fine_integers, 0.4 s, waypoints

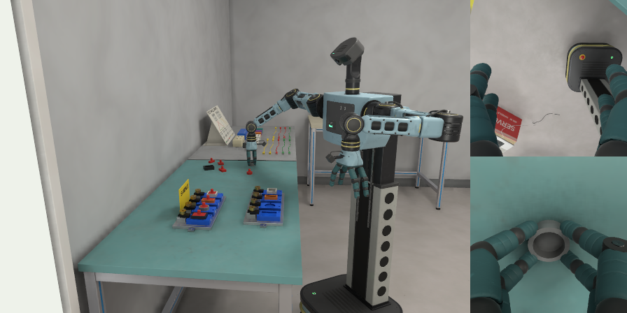R 269 -635 22, 0 0 -100, 34 94 0, 21, tips 19 -18 130, 19 19 131, -19 20 131, -19 -19 131. L 373 399 199, 0 0 -100, 0 -100 0, 112, tips 19 66 131, 19 -66 131, -19 -66 131, -19 66 131. Base. Camera 1151 1347 621, -35 -90 -25, -93 37 -3
26899,-63511,2213,5493,30900,-47,2111,1879,-1819,13020,1857,1912,13065,-1857,1999,13084,-1857,-1943,13087,37262,39855,19927,-31409,-21,31,11170,1857,6609,13104,1857,-6608,13104,-1857,-6608,13104,-1857,6611,13103,0,0,0

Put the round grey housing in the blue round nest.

26921,-63525,2206,5494,30902,-47,359,1859,-227,12378,1857,-640,11890,-1857,-665,11861,-1857,650,11840,37279,39860,19923,-31421,-22,36,11170,1857,6610,13104,1857,-6608,13104,-1857,-6608,13104,-1857,6614,13101,5,18,0
